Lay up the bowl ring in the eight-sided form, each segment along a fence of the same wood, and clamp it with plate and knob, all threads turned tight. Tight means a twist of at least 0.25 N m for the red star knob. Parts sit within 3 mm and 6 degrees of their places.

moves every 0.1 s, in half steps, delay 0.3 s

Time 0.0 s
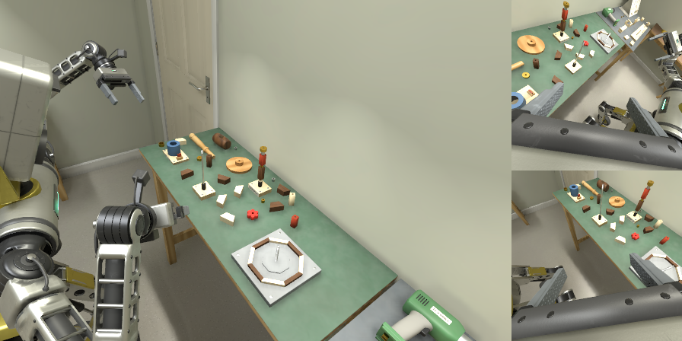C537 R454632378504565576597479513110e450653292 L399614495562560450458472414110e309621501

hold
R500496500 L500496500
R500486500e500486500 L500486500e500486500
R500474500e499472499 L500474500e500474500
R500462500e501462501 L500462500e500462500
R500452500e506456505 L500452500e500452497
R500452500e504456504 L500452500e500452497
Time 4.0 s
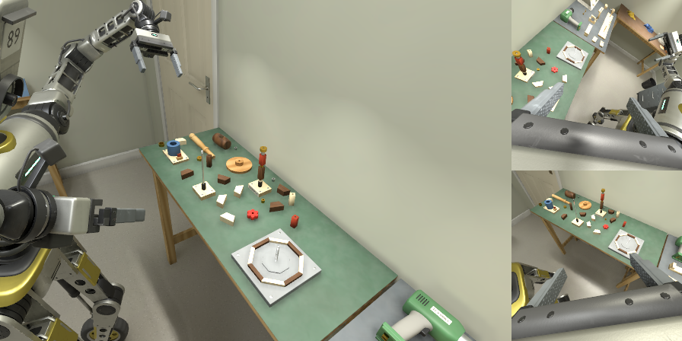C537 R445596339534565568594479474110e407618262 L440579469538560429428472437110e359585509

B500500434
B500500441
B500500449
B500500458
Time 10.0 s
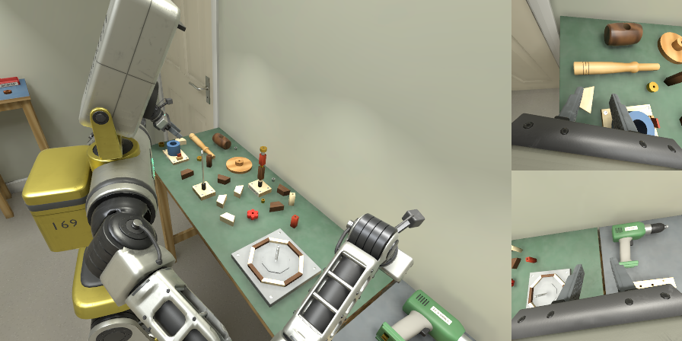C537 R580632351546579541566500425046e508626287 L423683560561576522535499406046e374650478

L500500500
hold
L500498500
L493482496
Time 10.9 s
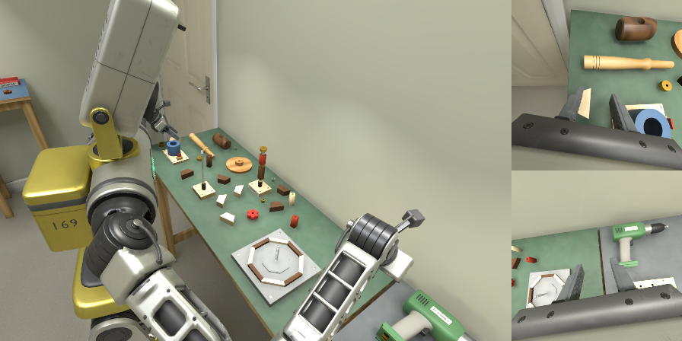C537 R580632351546579541566500425046e508626287 L420683561559577525539500408046e373650477

L500498500
hold
L500502500
L496520510500494500500
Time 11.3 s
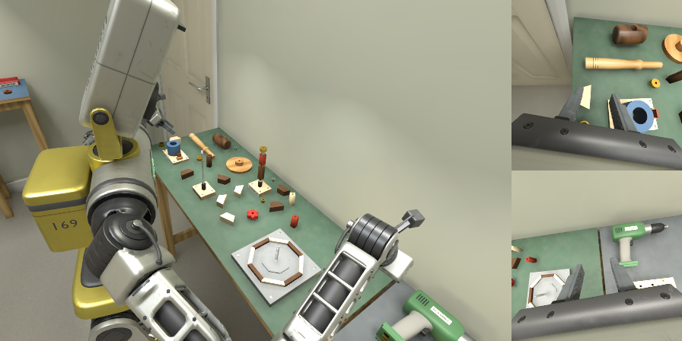C537 R580632351546579541566500425046e508626287 L416676560559577525539500408046e371649477

L494542521500486500500
L492550523500482500500
L494548519500484500500
L496530510500490500500
L497510503
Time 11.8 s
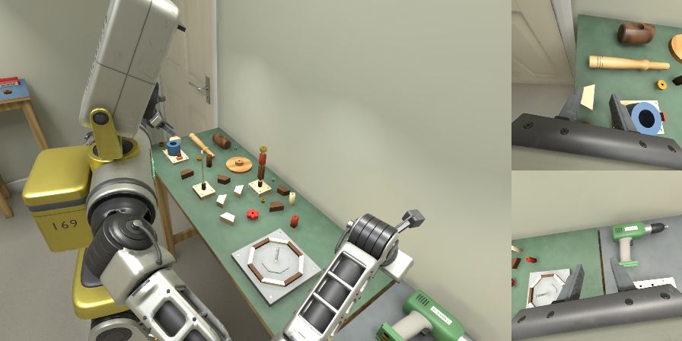C537 R580632351546579541566500425046e508626287 L416681562558577528543500410046e372650477

hold
hold
L500500500
L501504501
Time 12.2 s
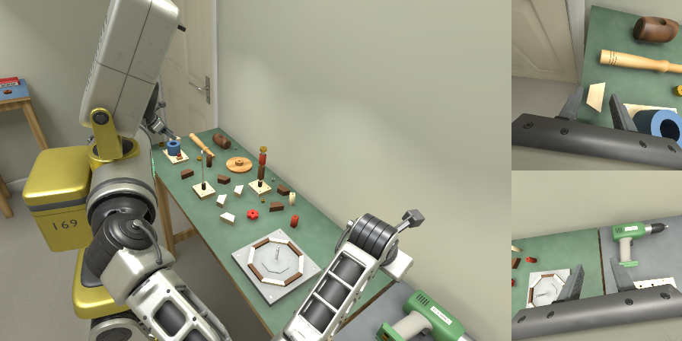C537 R580632351546579541566500425046e508626287 L415687565556576532550500414046e374652476

L504508501
L506508503
L504510504
L504510504
L503510503
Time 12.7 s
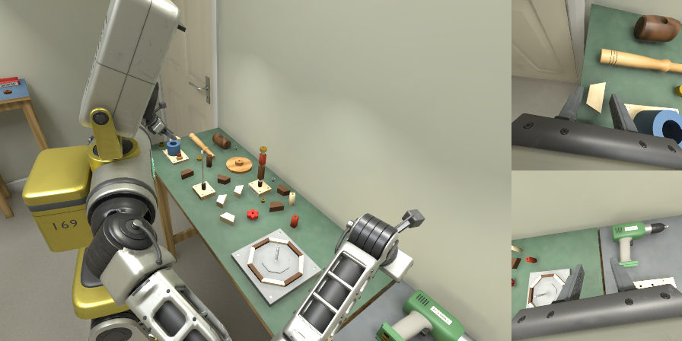C537 R580632351546579541566500425046e508626287 L415688565556577532550500414046e374652476

L504510501
L504508501
L501506501
L501502501
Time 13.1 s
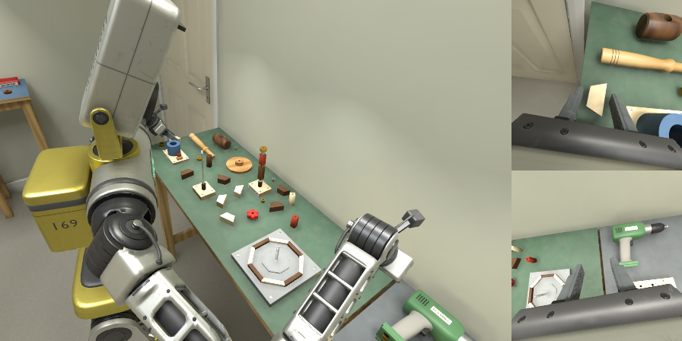C537 R580632351546579541566500425046e508626287 L416691566556577532550500414046e375653477

hold
L500498500500500500469
hold
hold
